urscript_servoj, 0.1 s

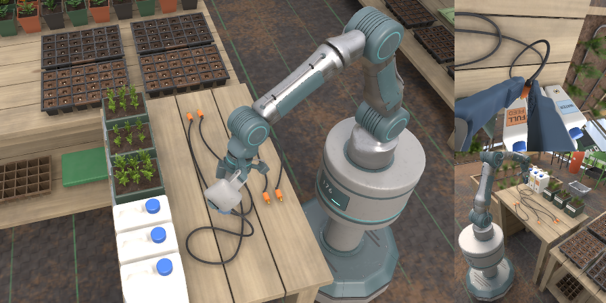R joints -3 19 93 8 49 32, 643 52 1010, 32 11 -94, 51 82 27, 12. Torso joints 53. Base. Camera 966 598 1973, -34 -56 -76, -86 52 0
servoj([-0.0459, 0.3281, 1.6309, 0.1311, 0.8486, 0.5589])
rq_move(220)
set_torso([0.053])
set_base([0.000, 0.000, 0.0000])

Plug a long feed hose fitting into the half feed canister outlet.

servoj([-0.0807, 0.4046, 1.5704, 0.1911, 0.8249, 0.4464])
rq_move(254)
